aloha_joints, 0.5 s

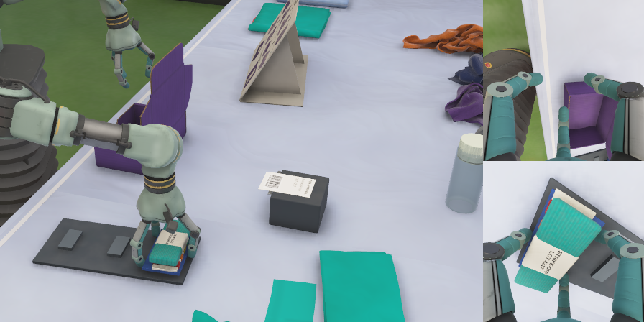R joints 95 57 -115 64 -103 87 -5, 538 -511 825, 0 0 -100, -97 26 0, 99, tips 0 -59 147, 49 29 146, -48 29 146. L joints 100 34 -97 123 -126 102 67, 441 120 925, 18 0 -98, 97 17 17, 70, tips 0 43 145, 37 -22 146, -37 -21 145. Torso joints 306. Base. Camera 595 -1567 1656, 8 86 -51, 100 -8 3
[1.745, 0.597, -1.688, 2.146, -2.193, 1.773, 1.176, 0.49, 0.000, 0.043, 0.145, 0.037, -0.022, 0.146, -0.037, -0.021, 0.145, 1.664, 0.988, -2.004, 1.124, -1.800, 1.510, -0.086, 0.69, 0.000, -0.059, 0.147, 0.049, 0.029, 0.146, -0.048, 0.029, 0.146, 0.306, 0.000, 0.000, 0.000]

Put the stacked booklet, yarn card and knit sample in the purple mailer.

[1.745, 0.597, -1.688, 2.146, -2.193, 1.773, 1.176, 0.49, 0.000, 0.043, 0.145, 0.037, -0.022, 0.145, -0.037, -0.021, 0.145, 1.664, 0.987, -2.004, 1.123, -1.800, 1.510, -0.086, 0.51, 0.000, -0.047, 0.147, 0.032, 0.018, 0.145, -0.033, 0.019, 0.145, 0.306, 0.000, 0.000, 0.000]
